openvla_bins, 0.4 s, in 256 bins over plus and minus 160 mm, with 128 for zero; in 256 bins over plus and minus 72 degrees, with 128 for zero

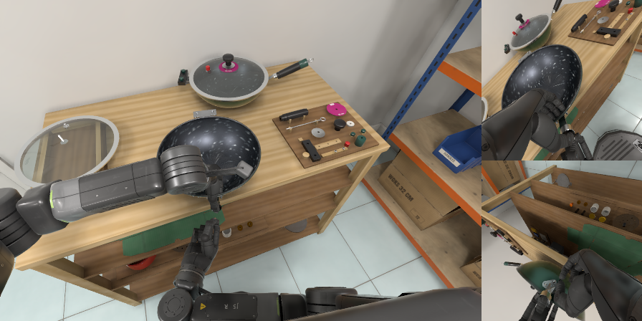R -71 149 625, 15 -96 24, 12 25 96, 0, tips 18 35 107, 20 54 108, 7 44 68, -10 41 61, -21 41 54. L -61 98 609, 10 77 63, 0 64 -77, 43, tips 16 -17 124, 21 -77 125, 4 -72 126, -12 -71 122, -27 -71 109. Base. Head -10 52. Camera 631, 0 -61 -79

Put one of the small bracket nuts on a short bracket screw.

117 107 132 128 128 128 0 128 128 128 128 128 128 128 128 128 128 128 128 128 128 128 128 128 128 128 128 128 74 128 128 128 128 128 128 128 128 128 128 128 128 128 128 128 128 128 128 128 128
